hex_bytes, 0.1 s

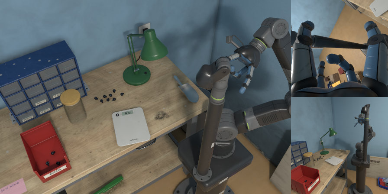R 259 794 765, -70 51 -50, 57 82 5, 49, tips 0 -86 147, 86 0 147, 0 -21 97, -86 0 147. Camera 1262, -4 75 66, 100 5 0

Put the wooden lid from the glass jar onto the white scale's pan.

9067548E57E77F8856AC0800800800800800800800800800800800800
